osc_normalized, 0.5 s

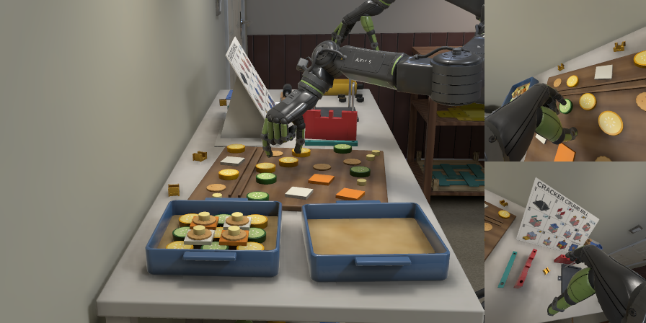R 421 71 1117, 0 0 -100, 100 0 0, 96, tips 15 -12 123, 21 106 124, 4 106 125, -13 107 122, -28 104 102. L 440 505 955, 0 -1 -100, -67 -74 1, 34, tips 15 -13 125, 15 -81 125, 6 -43 74, -10 -40 66, -21 -39 60. Base. Camera -110 1729 1367, 45 -84 -31, -88 -47 -2

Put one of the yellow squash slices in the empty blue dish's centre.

[0.000, 0.000, 0.000, 0.000, 0.000, 0.000, -1.00, 0.000, 0.000, 0.000, 0.000, 0.000, 0.000, 0.000, 0.000, 0.000, 0.000, 0.000, 0.000, 0.000, 0.000, 0.000, 0.054, -0.003, 0.003, 0.002, 0.013, 0.205, 0.29, 0.000, 0.000, 0.000, 0.000, 0.000, 0.000, 0.000, 0.000, 0.000, 0.000, 0.000, 0.000, 0.000, 0.000, 0.000, 0.000, 0.000, 0.000]
